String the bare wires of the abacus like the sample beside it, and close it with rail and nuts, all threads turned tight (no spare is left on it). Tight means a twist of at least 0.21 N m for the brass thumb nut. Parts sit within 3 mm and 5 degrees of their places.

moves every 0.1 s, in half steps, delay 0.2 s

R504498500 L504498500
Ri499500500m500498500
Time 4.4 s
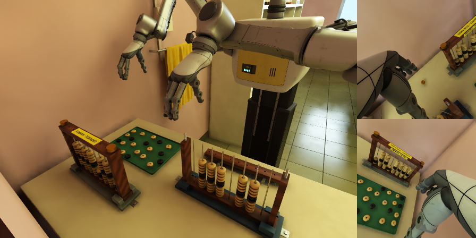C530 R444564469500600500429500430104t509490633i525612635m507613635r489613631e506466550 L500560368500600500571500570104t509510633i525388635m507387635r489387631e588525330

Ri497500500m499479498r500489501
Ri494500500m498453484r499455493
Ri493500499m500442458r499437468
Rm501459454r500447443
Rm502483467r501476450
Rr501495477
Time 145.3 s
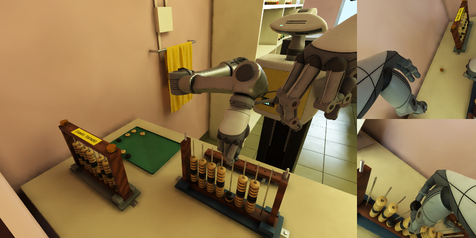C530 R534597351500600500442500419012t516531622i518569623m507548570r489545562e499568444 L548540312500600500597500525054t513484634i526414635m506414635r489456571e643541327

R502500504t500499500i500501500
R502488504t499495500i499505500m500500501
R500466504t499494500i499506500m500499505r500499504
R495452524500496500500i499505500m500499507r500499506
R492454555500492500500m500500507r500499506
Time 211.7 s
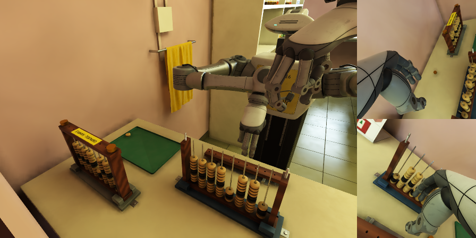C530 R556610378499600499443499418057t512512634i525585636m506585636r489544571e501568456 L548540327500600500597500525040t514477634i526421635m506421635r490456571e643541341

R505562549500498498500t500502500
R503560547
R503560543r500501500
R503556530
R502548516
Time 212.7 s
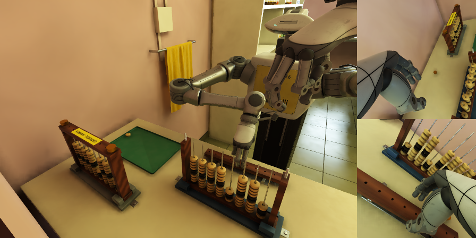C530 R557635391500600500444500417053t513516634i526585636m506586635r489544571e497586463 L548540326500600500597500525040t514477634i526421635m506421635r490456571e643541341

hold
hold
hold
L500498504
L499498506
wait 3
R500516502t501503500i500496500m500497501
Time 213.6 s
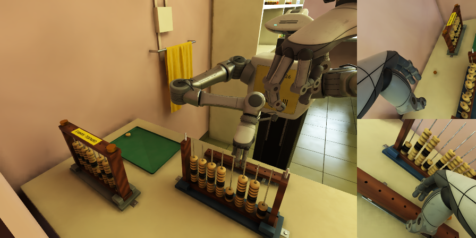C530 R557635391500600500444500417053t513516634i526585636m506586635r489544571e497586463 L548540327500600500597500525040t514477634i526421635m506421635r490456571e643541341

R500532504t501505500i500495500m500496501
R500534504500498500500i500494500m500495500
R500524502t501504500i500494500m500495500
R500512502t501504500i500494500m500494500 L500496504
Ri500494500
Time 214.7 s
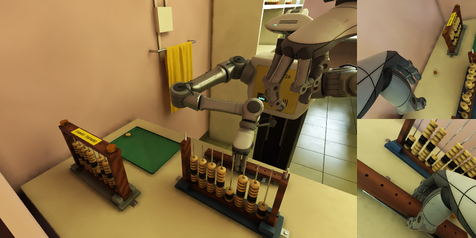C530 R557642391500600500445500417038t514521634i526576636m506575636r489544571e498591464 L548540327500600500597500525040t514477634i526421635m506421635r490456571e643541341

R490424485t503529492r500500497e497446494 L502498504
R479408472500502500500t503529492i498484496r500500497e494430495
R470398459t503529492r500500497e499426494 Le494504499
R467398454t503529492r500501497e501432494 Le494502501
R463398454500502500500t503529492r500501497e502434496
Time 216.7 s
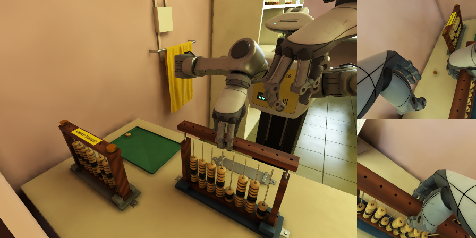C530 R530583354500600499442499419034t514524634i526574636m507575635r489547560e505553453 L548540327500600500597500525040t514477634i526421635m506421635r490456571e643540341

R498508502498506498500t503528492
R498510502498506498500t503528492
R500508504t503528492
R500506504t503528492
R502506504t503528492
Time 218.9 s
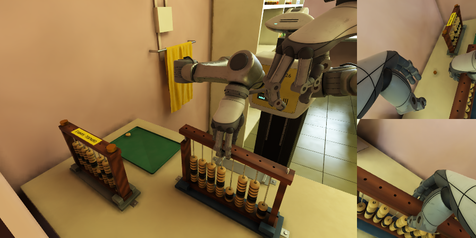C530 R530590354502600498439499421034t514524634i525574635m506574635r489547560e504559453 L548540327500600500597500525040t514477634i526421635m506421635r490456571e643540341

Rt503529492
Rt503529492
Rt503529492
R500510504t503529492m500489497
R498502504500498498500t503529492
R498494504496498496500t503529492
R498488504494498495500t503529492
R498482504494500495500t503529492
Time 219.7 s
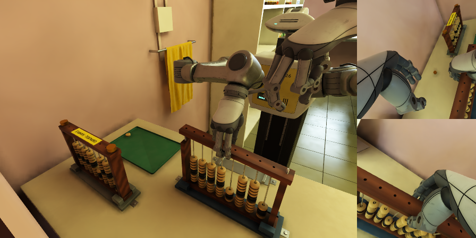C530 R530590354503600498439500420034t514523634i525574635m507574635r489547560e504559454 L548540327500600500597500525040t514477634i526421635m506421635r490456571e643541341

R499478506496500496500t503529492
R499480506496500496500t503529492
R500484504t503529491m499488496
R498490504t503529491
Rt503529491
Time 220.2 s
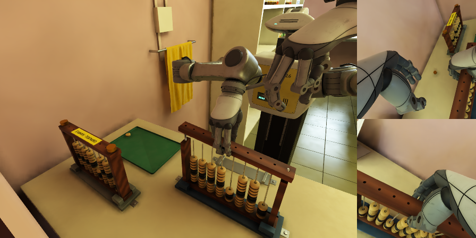C530 R530587353507600494440499420034t514524634i525574635m507574635r489547560e502559455 L548540327500600500597500525040t514477634i526421635m506421635r490456571e643540341

Rt503529492
Rt503529492
Rt503529491
R500500504496500498500t503529491
R499504506494500495500t503529491
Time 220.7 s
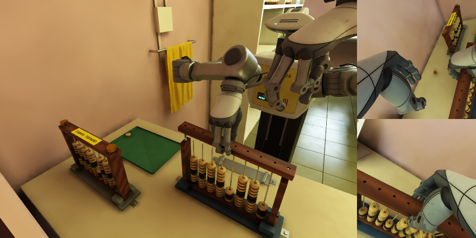C530 R530586353507600494440499420034t514524634i525574635m506574635r489547560e502559455 L548540327500600500597500525040t514477634i526421635m506421635r490456571e643540341

R497506506495498493500t503529492
R498506504497498494500t502529491
R500504504496500496500t502529491
R499502506496500496500t502529491
R499502506496500498500t502529491
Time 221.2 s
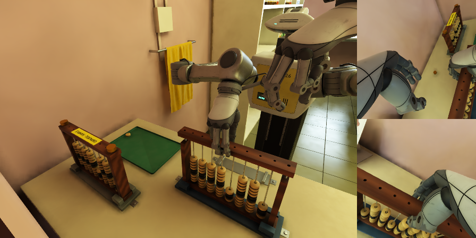C530 R530588354511599491440499420034t514524634i525574635m506575635r489547560e501562457 L548540327500600500597500525040t514477634i526421635m506421635r490456571e643540341

R500502504496500498500t502529491
R500500504498500498500t502529491
Rt502529491
Rt502529491
Rt502529491
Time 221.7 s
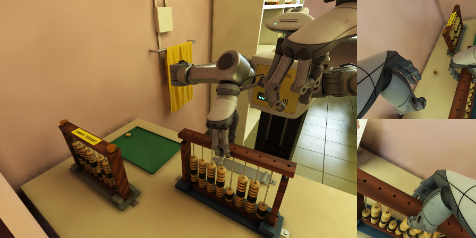C530 R530589354513598489440499420034t514524634i525574635m506575635r489547560e500564458 L548540327500600500597500525040t514477634i526421635m506421635r490456571e643540341

R500498504t502529491
R500502502502502502500t502529492
R502506502502502504500t502529492
R502510502t502529491
R502512502500500502500t502529491
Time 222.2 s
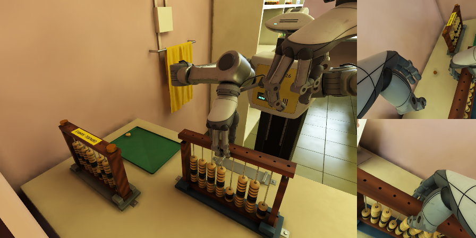C530 R530590354512599489439499420034t514524634i525574635m506575635r489547560e500563458 L548540327500600500597500525040t514477634i526421635m506421635r490456571e643540341

R500512502t502529491e500502500
R500510504t502529492i499484496e500500500
R500506504t501529492e500508498
R502506504t501529491e500510498
Rt501529491
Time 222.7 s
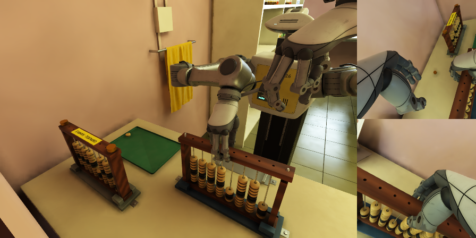C530 R530593354511599489439498420034t514524634i526574636m506575635r489547560e500564458 L548540327500600500597500525040t514477634i526421635m506421635r490456571e643541341

Rt501529491
Rt501529491
Rt501529491
R500498502t501522495i498488497m500491498
Rt500507499i499496499m500497499
R500500504t500499500i500501500m499500500
Rm500501500
R500502504i500501500
Rt500500499i500501500m500501500
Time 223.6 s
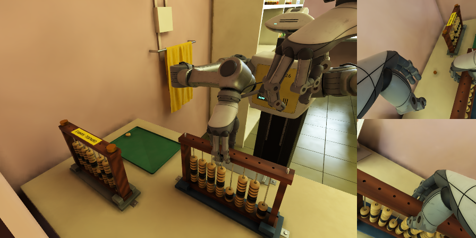C530 R530594353511599489439498420037t514522634i526575636m506575636r489547560e500565458 L548540327500600500597500525040t514477634i526421635m506421635r490456571e643540341

R500498502t500498500i500503500m500503500
R502478502t499494500i500508500m500507500r500499503
R502454504t499495500i500506499r500497506
R502430504t500498500m500503499r500497507
R500420504t500502501r500498507
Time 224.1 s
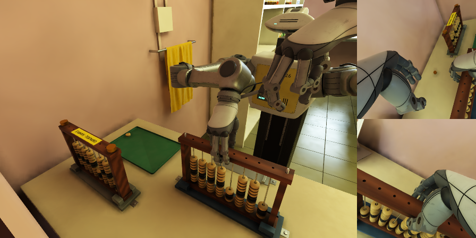C530 R530593353511599489439498420044t513519634i526579636m506579636r489546561e500564458 L548540327500600500597500525040t514477634i526421635m506421635r490456571e643540341

R500430502t500502500r500500505
R500450502t500502500
R500472504m500500501r500500502
hold
hold
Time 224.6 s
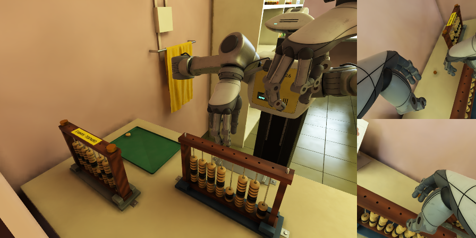C530 R530577353511599489439498420048t513519634i526583635m507582635r489544570e502555457 L548540327500600500597500525040t514477634i526421635m506421635r490456571e643540341

hold
B502499502
B510496507
B521493514
B532489521
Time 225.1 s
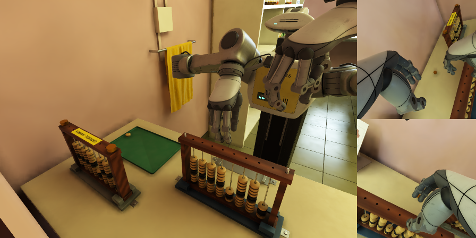C530 R530575353511599489440498420048t513519634i526583635m507582636r489543571e501555455 L548540326500600500597500526040t514477634i526421635m506421635r490456571e643540340

B540487526
B545485530
B547484531
B546484531
B542486528
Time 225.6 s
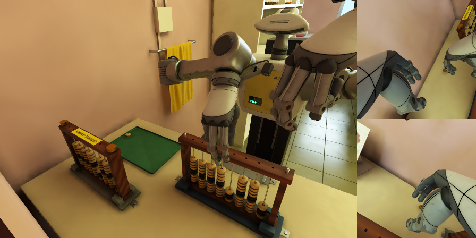C530 R524576335512599491447498415048t513519634i526583635m507582636r489543571e490555439 L544541310501600500594499534040t514477634i526421635m506421635r490456571e639541334

B535489524
B526492517
B515495510
hold
hold
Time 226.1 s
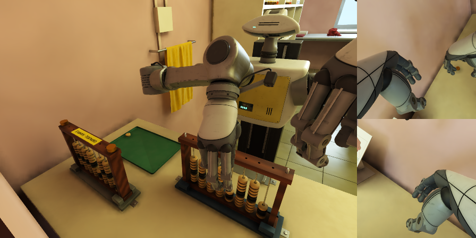C530 R520576317513599492454498411048t513519634i526583635m507582636r489543571e475554414 L542541294500600500591499542040t514477634i526421635m506421635r490456571e635540325

hold
hold
R496504498
hold
hold
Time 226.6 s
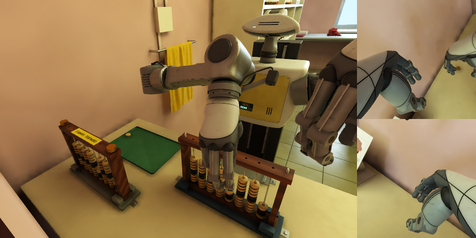C530 R521575318513599491454498411048t513519634i526583635m507582636r489543571e475555414 L543540294500600500591500542040t514477634i526421635m506421635r490456571e635540325

hold
hold
hold
hold
R500508504e502512498 L500508504e494510499
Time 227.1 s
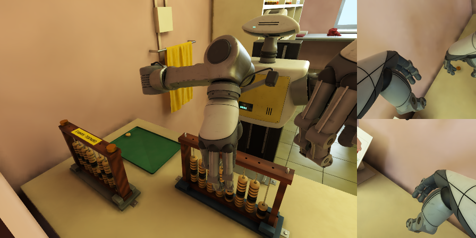C530 R520575318513599491454498411048t513519634i526583635m507582636r489543571e475555414 L543540294500600500591500542040t514477634i526421635m506421635r490456571e634540325

R500522504e502526498 L500520504e494526499
R500538504e500542498 L500536504e494540499
R500548502e500550498 L500550502e496550498
R500552502e500554498 L500554504e498554498
R500548502e500552498 L500548504e496552498
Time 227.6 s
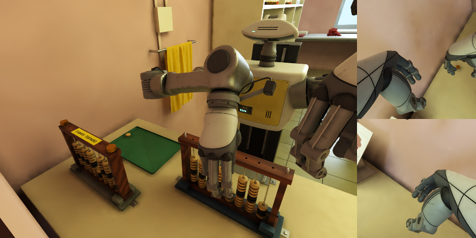C530 R520582318513599491454498411048t513519634i526583635m507582636r489543571e475559414 L543546294500600500591500542040t514477634i526421635m506421635r490456571e634545325

R500540504e500546498 L500540504e494544499
R500538504e500544498 L500538504e494542499
R500536504e502542498 L500536504e494540499
R500536504e502542498 L500536504e494542499
R500536504e502542498 L500536504e492542501
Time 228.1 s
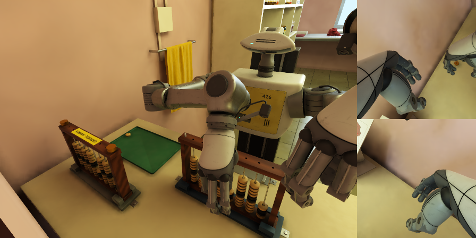C530 R520594318513599491454498411048t513519634i526583635m507582636r489543571e475571414 L543558294500600500591500542040t514477634i526421635m506421635r490456571e635557324

R500528504e504538498 L500528504e488538503
R500514502 L500512502
L500500504
hold
hold
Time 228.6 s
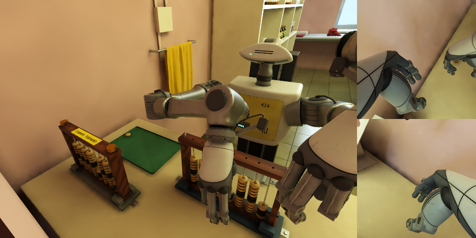C530 R520600317513599491454498411048t513519634i526583635m507582636r489543571e475579414 L543565294500600500591500542040t514477634i526421635m506421635r490456571e634565325

hold
R482510500500496502500t500501500i499499500m500498499 L497504524500504500500
R464522498502492504500t501504500i499496500m500496499 L497506550500506500500
R442538498502486504500t500506499i499498500r500500499 L493510580500510500500
R428548494503482506500t500501500i500500501m500499500r501500500 L489514597500514500500
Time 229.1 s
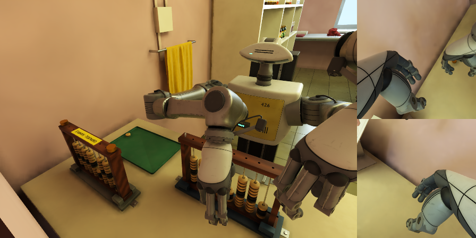C530 R517603317511599492457498410045t514520634i525581635m507581635r489543571e474581415 L542566299500600500592500540040t514477634i526421635m506421635r490456571e636566325

R416556493503482506500i500501500 L488518609500516500500
R415558491503480506500t500508499i500495499m500496499r500500499 L490520612502516500500
R412558492501480508500t500500501i500498500m500499500r499500500 L490518614502516500500
R414558493501480508500t500504500i500498500m500498500 L490518614502516498500
R414560493503480508500t499496501i500501501m500502501r500500501 L490518614502516498500
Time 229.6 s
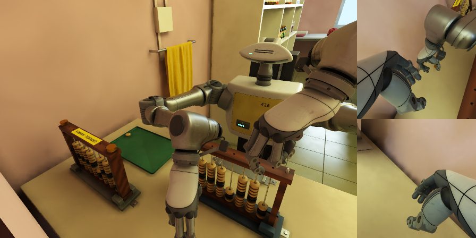C530 R499615315508600497471499404036t515526634i525578635m506577634r490543571e468588420 L540570322500600499596500529040t514477634i526421635m506421635r490456571e638568324

R417560491503480508500t500498500 L489520616502516500500e486498500
R428562492501484506500 L489520616502516500500
R446562496501488506500 L490520614502516500500
R472554499500492504500e498524500 L488524613502518500500
R492542501 L486532609502518500500
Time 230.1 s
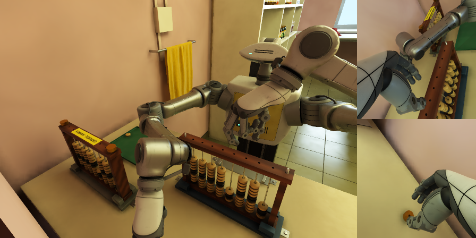C530 R478632312501600500487500401040t514523634i525579636m507579635r489543571e465596424 L538576350500600499599500516040t514477634i526421635m506421635r490456571e635567324

R500520502 L484540605502518500500
L481548601500518500500
L478562594500520500500
L477572584502520500500
L474584570502518500500
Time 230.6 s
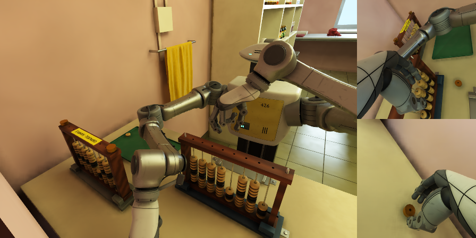C530 R475639312500600500490500401040t514523634i525579636m507579635r489543572e464600425 L533586377500600499600500500040t514477634i526421635m506421635r490456571e624568325

L472592555502518500500
L469598543502518500500
L468602533502516500500
L469602529500516500500
L471602527500516502500
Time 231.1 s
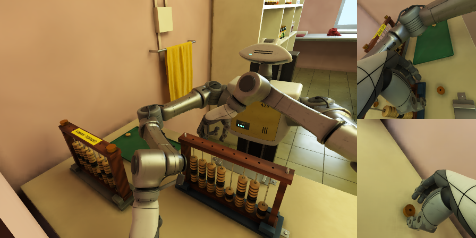C530 R475639312500600500490500401040t514523634i525579636m507579635r489543572e464600425 L525612392501600500599499483040t514477634i526421635m506421635r490456571e608584325

L475598523500514502500
L480592518500510502500
L489572511
L498550504
L502524500500500500500
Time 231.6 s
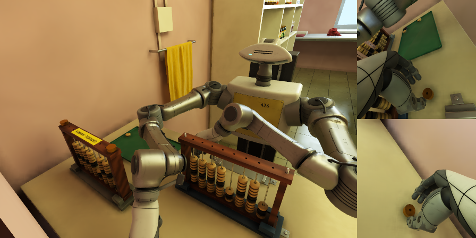C530 R475639312500600500490500401040t514523634i525579636m507579635r489543572e464600425 L519634397500600500596500473040t514477634i526421635m506421635r490456571e601601326

L502508500
hold
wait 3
R502500500 L502498498
L504498498
R502498500
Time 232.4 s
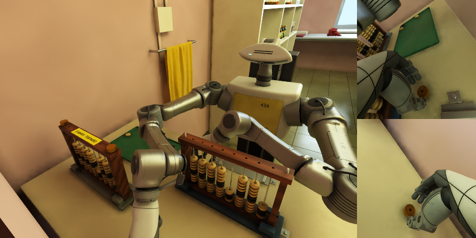C530 R475639312500600500490500401040t514523634i525579636m507579635r489543572e464600425 L519639397500600500596500473040t514477634i526421635m506421635r490456571e601606326

hold
hold
hold
R504518502t501504500i500496500m500497500 L500518502t500498500i500503500m500503500
R506536503t501505500i500494500m500495500 L500534504t501496500i500505500m500505500
R504532502t501505500i500494500 L500530504
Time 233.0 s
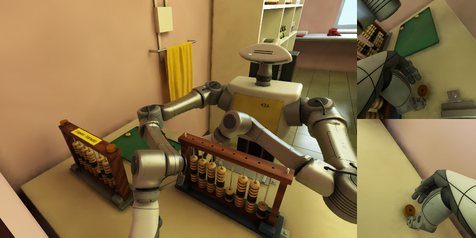C530 R476640312500600500490500401039t514523634i525578636m507578635r489543572e464601425 L519640397500600500596500473039t514477634i526422635m506422635r490456571e602607326

Rt501504500i500494500m500495500 Li500505500m500505500
Rt501504500i500494500m500495500 Lt500498501i500505500m500505500
Rt501504500i500494500m500495500 L502498500t500498501i500505500m500505500
Rt501504500i500494500m500495500 Lt501497500i500505500m500505500
Rt500499500i500499499m500495500 Lt501495500i500505500m500505500
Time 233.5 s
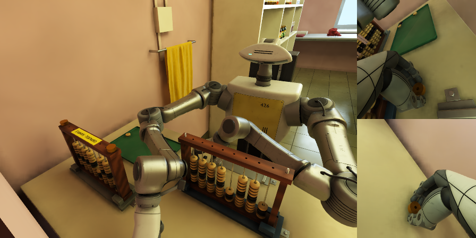C530 R476644312500600500490500401025t515529634i525569636m506571635r489543572e464604425 L519644398500600500596500473027t515473634i526429635m506429635r490456571e602610326

Rt500503499i500497499m500499499 Lt500499500i500505500m501500500
Rt501508498i500495499m500499499r500500499 Lt500497499i500501499m500501499
Rt501513497i499494498m500498498r500500497 Lt501492498i499502499m500503498r499500498
R502496502t501510498i499495499 L502496502t501488497i499503499m500505498r499500497
R502478502500492500500t501510498i499495498r500500497 L502476502500492500500t501491498m500504499r500500497
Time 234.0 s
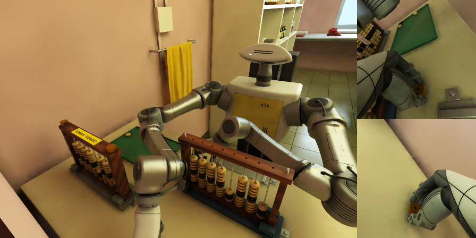C530 R476644312500600500490500401022t515529634i526567636m507568635r489543571e464604425 L519644397500600500596500473023t515472634i526433635m507432635r490456571e602610326

R503458506500484500500t501509498m500497499r500500497 L504452502500484500500t501492498r500500497
R510436521500474500500t501510498i499493498m500496499r500500497 L514426500500474500500t501492498m500505498r500500497
R516426538500466500500t501510498r500500497 L527408497500468500500t501492498i499505498r500500497
R520422555500462500500t501511497r500501497 L537396496500464500500t501491498r500499497
R525424563500460500500t501512497i499493498m500495498r500501497 L541394496498462500500t501489497i499505498m499506498r500499497
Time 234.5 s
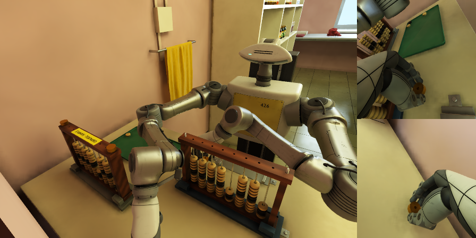C530 R477636315500600500503500400022t515530634i526567636m507568635r489543566e463600426 L520633397500600500599500486022t515470634i526432636m507432635r489456566e601604326

R527426567500460500500t501512497r500501497 L541396490498460500500t501488497r500499497
R527426569500460498500t501512497e482464532 L542400484498460500500t501488497r500499497
R525426567502460498500e487464529 L541408474500460498500t501489498
R527426567502458498500t501512497i498492498r500501499e489466525 L542418462500462498500t501489498i499506499r500499498
R527426567502458500500 L544430450500462498500t501489498r500499499
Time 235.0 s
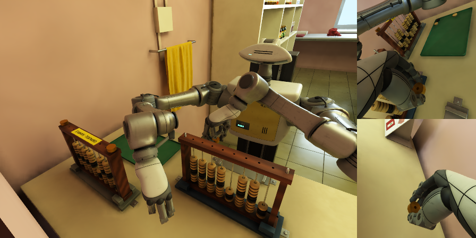C530 R483617331500600499537499407021t515531634i526567636m507568635r489545562e457591436 L530608394499600500598501520021t515470634i525433635m506432635r489455561e603581327

R527428567502460500500 L543440440500460500500t501489497
R527428567502460498500t501512497r500501499 L542448430498460500500t501489497
R527428567502460498500 L543452422498460498500t501488497
R527428569502460500500 L543458416498462498500t501489497e582464503
R529432570502460500500 L544464410500462500500t500489497e592462508
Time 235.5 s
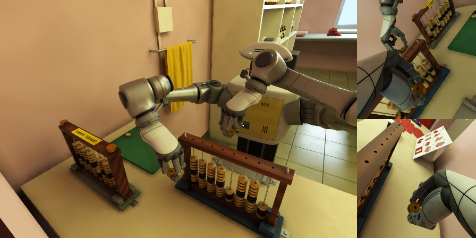C530 R489599348500600499568500426021t515530634i526567636m507568635r489546560e454583443 L540592379499600500585500552021t515470634i525433636m506432635r489454560e617565327

R528434572502460498500 L545468404500460500500t500489497e584478505
R528438572502460498500 L543472400498460500500t500489497e576480508
R526450571502460498500 L541476398498460498500t500489497e571480512
R527460567502464500500 L541474398498460500500t500489497e561486511
R522472557502472500500 L541476406498464500500t500489497e553486514
